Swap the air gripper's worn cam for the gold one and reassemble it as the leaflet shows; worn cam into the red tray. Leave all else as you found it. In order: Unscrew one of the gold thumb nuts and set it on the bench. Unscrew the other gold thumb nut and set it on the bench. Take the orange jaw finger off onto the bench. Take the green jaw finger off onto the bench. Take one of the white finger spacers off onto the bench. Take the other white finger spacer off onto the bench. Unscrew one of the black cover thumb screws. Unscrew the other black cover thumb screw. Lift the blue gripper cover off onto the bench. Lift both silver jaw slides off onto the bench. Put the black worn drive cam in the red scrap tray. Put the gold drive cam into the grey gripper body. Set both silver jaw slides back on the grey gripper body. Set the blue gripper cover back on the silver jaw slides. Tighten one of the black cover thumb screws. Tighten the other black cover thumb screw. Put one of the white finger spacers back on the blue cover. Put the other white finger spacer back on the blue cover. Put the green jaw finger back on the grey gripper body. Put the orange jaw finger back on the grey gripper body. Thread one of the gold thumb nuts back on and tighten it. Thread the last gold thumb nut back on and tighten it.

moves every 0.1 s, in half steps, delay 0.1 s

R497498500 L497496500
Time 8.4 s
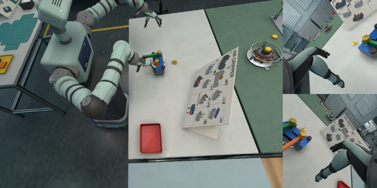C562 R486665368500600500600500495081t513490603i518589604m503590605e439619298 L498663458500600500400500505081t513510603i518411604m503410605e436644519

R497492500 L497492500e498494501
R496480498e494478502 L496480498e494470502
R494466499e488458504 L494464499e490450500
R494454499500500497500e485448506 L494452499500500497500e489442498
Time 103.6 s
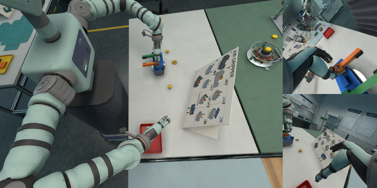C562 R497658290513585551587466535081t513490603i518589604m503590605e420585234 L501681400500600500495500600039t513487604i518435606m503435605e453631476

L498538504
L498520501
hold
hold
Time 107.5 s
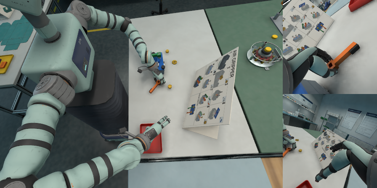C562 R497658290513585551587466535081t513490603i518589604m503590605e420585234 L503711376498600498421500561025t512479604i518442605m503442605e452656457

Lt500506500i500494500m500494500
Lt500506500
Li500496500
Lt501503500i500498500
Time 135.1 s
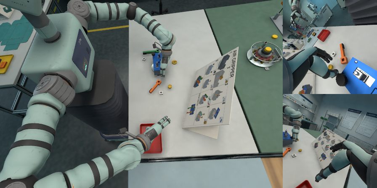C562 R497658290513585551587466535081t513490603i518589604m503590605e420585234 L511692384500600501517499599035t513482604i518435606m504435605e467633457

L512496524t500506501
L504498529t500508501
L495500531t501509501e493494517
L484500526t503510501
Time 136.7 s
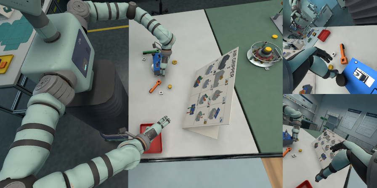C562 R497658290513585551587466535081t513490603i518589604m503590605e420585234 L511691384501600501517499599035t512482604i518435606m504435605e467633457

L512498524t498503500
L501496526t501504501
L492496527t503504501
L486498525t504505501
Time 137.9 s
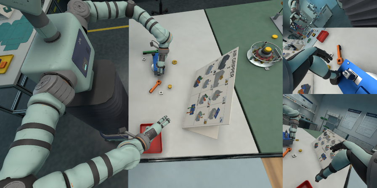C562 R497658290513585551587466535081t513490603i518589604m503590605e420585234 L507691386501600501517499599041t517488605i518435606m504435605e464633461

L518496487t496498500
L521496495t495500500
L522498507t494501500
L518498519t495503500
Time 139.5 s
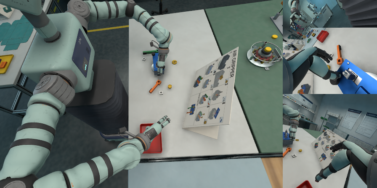C562 R497658290513585551587466535081t513490603i518589604m503590605e420585234 L507691386501600501517499599044t517492605i518435606m504435605e465632461

L517496486t496494499
L524496495t494496499
L525498507t494498499
L519498516t495501500
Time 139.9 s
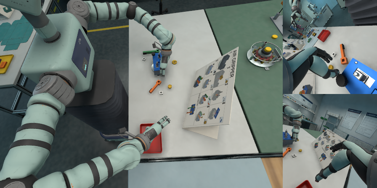C562 R497658290513585551587466535081t513490603i518589604m503590605e420585234 L511691384500600501517499599035t515483604i518435606m504435605e467633457

L512498524t496503500
L502498528t498505501
L494498529t500507501
L486498525t502507501
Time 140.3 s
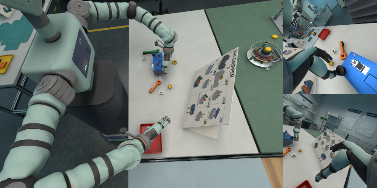C562 R497658290513585551587466535081t513490603i518589604m503590605e420585234 L513691388501600500517499599036t509483604i518435606m504435605e467632457

L481498521t504506501
L485498523t506504501
L493498525t507501501
L498498518t503499500
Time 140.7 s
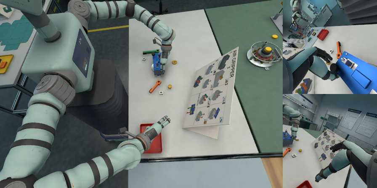C562 R497658290513585551587466535081t513490603i518589604m503590605e420585234 L511691393501600500517499599042t512490605i518435606m504435605e464632462

L500498507t500498500
hold
Lt499498500
hold
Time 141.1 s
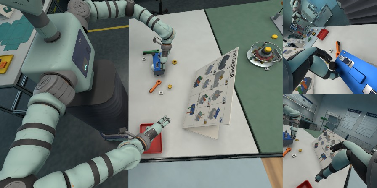C562 R497658290513585551587466535081t513490603i518589604m503590605e420585234 L511691394501600501517499599041t513488605i518435606m504435605e464632463

hold
hold
L497496500
hold
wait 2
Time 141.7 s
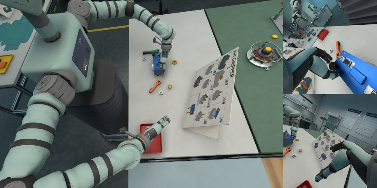C562 R497658290513585551587466535081t513490603i518589604m503590605e420585234 L511691394501600501517499599040t512487605i518435606m504435605e464632463

L496498491
L492498479
L486498483
L479498488
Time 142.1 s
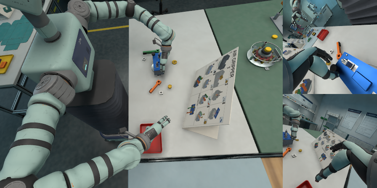C562 R497658290513585551587466535081t513490603i518589604m503590605e420585234 L510691391501600501517499599042t512490605i518435606m504435605e464632462

L477498485
L481496479t502493500
L490496473t502491499
L501496470t501490499
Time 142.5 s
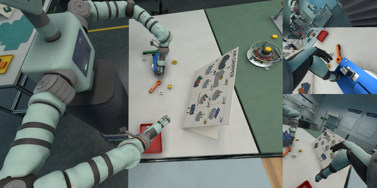C562 R497658291513585551587466535081t513490603i518589604m503590605e420585234 L507691388501600501517499599045t514493605i518435606m504435605e464633462

L510496476t498490499
L518498484t496493499
L521498495
L522496507t498502500
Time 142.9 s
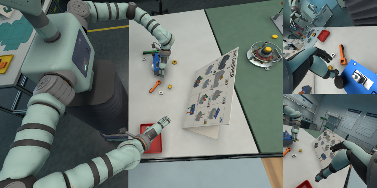C562 R497658290513585551587466535081t513490603i518589604m503590605e420585234 L509691383500600501517499599035t513482604i518435606m504435605e466633457

L517496517t500504501
L509496523t500505501
L502498528t501506501e498492511
L495500531t502509501
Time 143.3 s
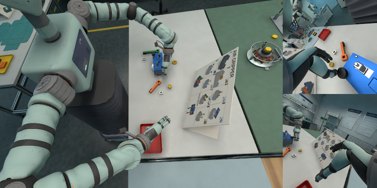C562 R497658290513585551587466535081t513490603i518589604m503590605e420585234 L513691386501600500517500599033t511480604i518435606m504435605e467633456

L485500528t503510501
L478498521t504509501
L473498510t506506501
L472496498t507501500
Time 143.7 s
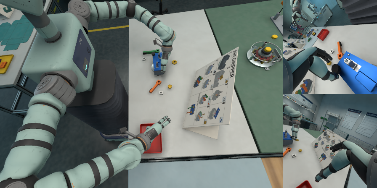C562 R497658291513585551587466535081t513490603i518589604m503590605e420585234 L511691391501600500517499599044t510492605i518435606m504435605e465632461

L475496486
L483498480t501496500
L494498477t499496500
L503498476t498495500
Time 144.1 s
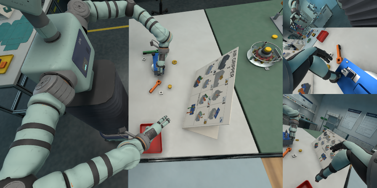C562 R497658290513585551587466535081t513490603i518589604m503590605e420585234 L506691387501600501517499599044t516491605i518435606m504435605e464632462

L511498480t497495500
L517496486t495494500
L521496495t493496499
L523498505t493499499
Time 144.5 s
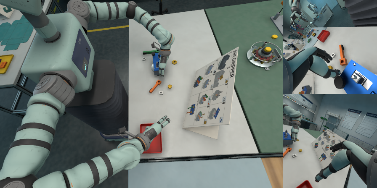C562 R497658290513585551587466535081t513490603i518589604m503590605e420585234 L509691383501600501517499599037t516485605i518435606m504435605e467633458

L519498516t495502500
L513498525t497503500
L502498528t499504500
L492498527t501505500
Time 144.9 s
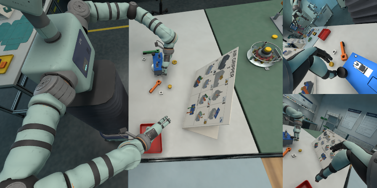C562 R497658290513585551587466535081t513490603i518589604m503590605e420585234 L513691387500600501517499599036t509483604i518435606m504435605e467633457

L486496525t502505501
L478496518t504505501
L473498507t506504501
L472498498t508501501
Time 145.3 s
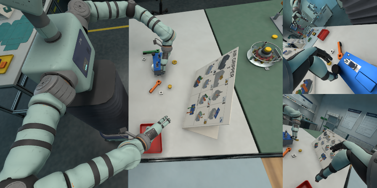C562 R497658290513585551587466535081t513490603i518589604m503590605e420585234 L511691391501600501517499599042t507490604i518435606m504435605e465632461

L475498486t508498501
L482498478t507495500
L491496474t504493500
L501496474t501493499
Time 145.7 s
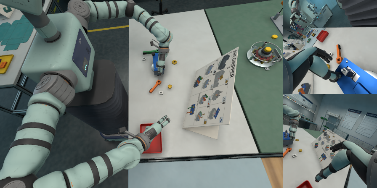C562 R497658291513585551587466535081t513490603i518589604m503590605e420585234 L507691388501600501517499599044t516491605i518435606m504435605e464633462

L509498479t499494499
L517498486t497496500
L520496498t496499500
L520496508t496501500
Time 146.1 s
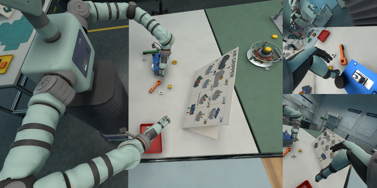C562 R497658290513585551587466535081t513490603i518589604m503590605e420585234 L510691383500600501517499599037t516484604i518435606m504435605e467633458

L516498516t496503500
L512498524t497506501
L504498529t498507501
L496500532t500509501
